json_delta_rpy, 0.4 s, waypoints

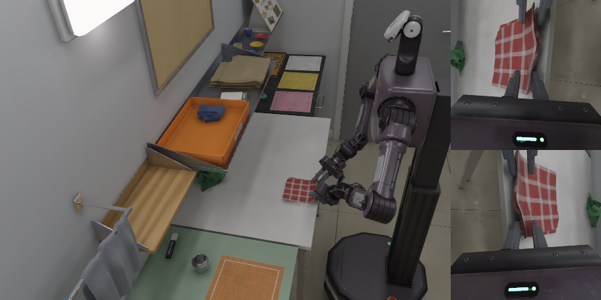R 343 -7 25, 63 43 -65, 72 0 69, 20. L 345 101 25, 63 -43 -65, -72 0 -69, 20. Base. Camera 257 1483 1324, 27 -76 -59, -96 -28 -8

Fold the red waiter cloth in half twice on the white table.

{"right": {"position": {"x": -1.9, "y": 0.1, "z": 3.1}, "rotation": {"roll": 0.0, "pitch": 0.2, "yaw": 0.1}}, "left": {"position": {"x": -3.0, "y": -0.3, "z": 1.7}, "rotation": {"roll": 0.0, "pitch": 0.3, "yaw": -0.1}, "grip": 0.19}}
